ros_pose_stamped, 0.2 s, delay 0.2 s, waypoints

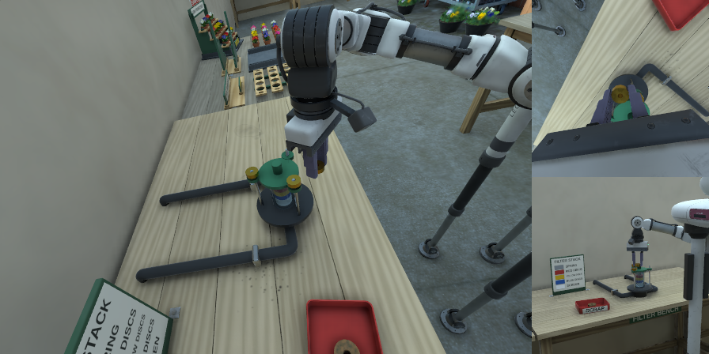R 681 186 210, 0 0 -100, 46 89 0, 28. Base. Camera 673 526 534, 23 -68 -70, -97 -14 -19
pose: {position: {x: 0.6812, y: 0.1859, z: 0.2098}, orientation: {x: 0.239, y: 0.971, z: 0.002, w: 0.001}}
gripper: {position: 0.0281}
base: {forward: 0.0000, left: 0.0000, turn_left: 0.000}

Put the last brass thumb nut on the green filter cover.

pose: {position: {x: 0.7359, y: 0.1134, z: 0.2154}, orientation: {x: -0.143, y: 0.990, z: 0.000, w: 0.003}}
gripper: {position: 0.0007}
base: {forward: -0.0001, left: 0.0000, turn_left: 0.000}
